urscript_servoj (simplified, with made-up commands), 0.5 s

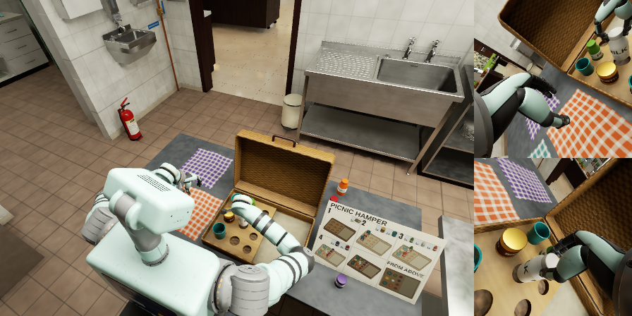R joints 44 31 -56 109 53 -96 84, 442 -38 947, -1 -1 -100, 95 30 -1, 25, tips 12 19 104, 16 56 105, 3 57 106. L joints 29 52 -27 130 73 -102 72, 415 193 1033, -1 0 -100, -96 29 0, 49, tips 12 -9 105, 17 -70 106, 3 -70 106. Torso joints 348. Base. Camera -158 -328 1944, 64 32 -70, 41 -91 -5
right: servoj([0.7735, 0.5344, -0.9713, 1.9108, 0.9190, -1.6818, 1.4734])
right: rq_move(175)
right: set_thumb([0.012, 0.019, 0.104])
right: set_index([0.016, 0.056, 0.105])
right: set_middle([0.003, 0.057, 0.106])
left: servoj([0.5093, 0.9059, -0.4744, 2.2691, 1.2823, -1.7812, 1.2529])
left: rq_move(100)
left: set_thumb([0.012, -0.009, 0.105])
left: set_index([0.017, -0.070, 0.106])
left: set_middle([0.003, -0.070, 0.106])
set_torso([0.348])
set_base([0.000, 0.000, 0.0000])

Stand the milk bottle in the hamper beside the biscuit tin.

right: servoj([0.7462, 0.5286, -0.9917, 1.8811, 0.8586, -1.6212, 1.4501])
right: rq_move(223)
right: set_thumb([0.015, 0.051, 0.092])
right: set_index([0.017, 0.036, 0.097])
right: set_middle([0.004, 0.044, 0.101])
left: set_thumb([0.012, -0.009, 0.104])
left: set_middle([0.004, -0.070, 0.106])
